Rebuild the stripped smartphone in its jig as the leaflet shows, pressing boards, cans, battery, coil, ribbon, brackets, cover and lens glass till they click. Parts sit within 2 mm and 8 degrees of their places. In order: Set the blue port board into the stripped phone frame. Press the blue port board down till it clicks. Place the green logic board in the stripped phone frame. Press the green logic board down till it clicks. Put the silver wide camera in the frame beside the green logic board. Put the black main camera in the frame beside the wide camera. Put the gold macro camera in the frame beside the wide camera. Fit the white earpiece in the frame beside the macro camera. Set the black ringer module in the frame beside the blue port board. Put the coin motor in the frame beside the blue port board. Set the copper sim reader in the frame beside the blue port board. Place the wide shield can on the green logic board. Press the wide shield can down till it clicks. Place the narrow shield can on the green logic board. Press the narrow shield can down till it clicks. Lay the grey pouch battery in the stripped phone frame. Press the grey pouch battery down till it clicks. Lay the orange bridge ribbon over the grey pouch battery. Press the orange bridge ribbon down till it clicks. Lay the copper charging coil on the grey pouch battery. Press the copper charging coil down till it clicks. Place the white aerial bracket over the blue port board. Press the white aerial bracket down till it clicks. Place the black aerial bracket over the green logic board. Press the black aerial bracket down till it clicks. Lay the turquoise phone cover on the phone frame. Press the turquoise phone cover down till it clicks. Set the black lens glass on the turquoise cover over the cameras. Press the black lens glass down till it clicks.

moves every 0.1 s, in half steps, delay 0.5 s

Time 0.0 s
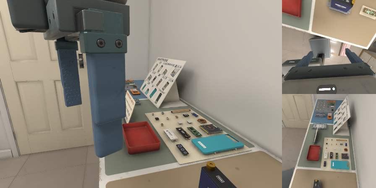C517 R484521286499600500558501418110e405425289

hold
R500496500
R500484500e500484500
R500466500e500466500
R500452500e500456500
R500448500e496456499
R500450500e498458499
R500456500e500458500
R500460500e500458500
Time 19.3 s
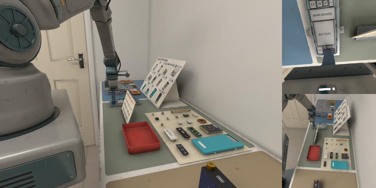C517 R460577457500600500525500403000e458453398

R500524500
R500528500
R500528500
hold
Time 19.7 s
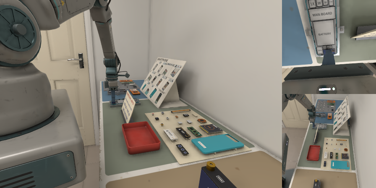C517 R460578457500600500525500403000e458454398

hold
R501500498e507498496
R502472492e509474484
R509442467e507442467
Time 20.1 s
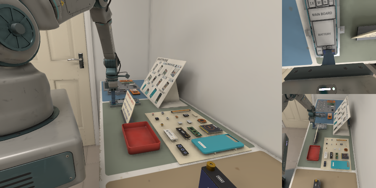C517 R460578457500600500525500403000e458454398

R516422440500500500540e507418450
R523426423500500500540
R527436416500500500540
R528440412500500500536
R530440411
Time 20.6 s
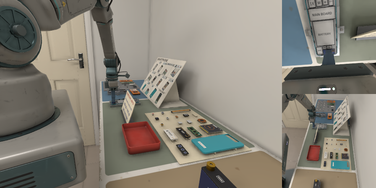C517 R461575456500600499525500403000e459449395

R539446411
R547456411
R560468417
R573480422
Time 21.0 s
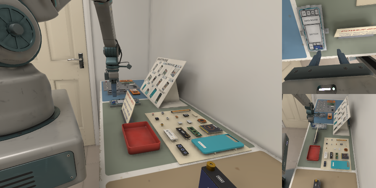C517 R465560439500600500525500403071e461432381

R583494429
R590506437
R593516446
R597524454
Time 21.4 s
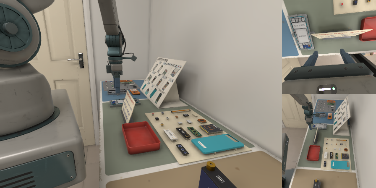C517 R474549421500600501525501403076e465420367

R599528456
R598530458
R598530458
R598530458
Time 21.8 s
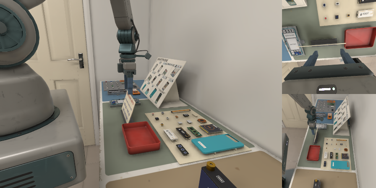C517 R491549407500600500525500403076e474419359

R598530458e565536474
R596530458498500499500
R599530456
R596530458
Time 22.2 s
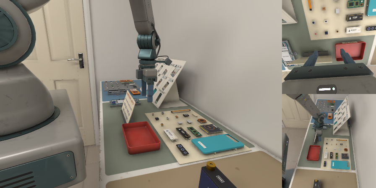C517 R512555398499600500525500403076e487424355

R594530459
R587528461
R563530474
R535532487
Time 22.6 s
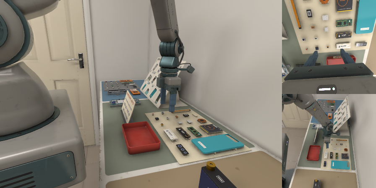C517 R532561389499600500525500403076e500432350

R512526495500500500500
R502516499
R500508500
hold
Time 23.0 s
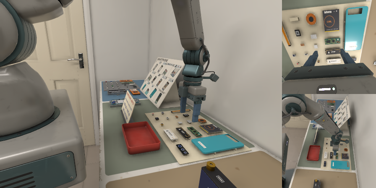C517 R551567380499600500525500403076e510441345

hold
hold
hold
hold
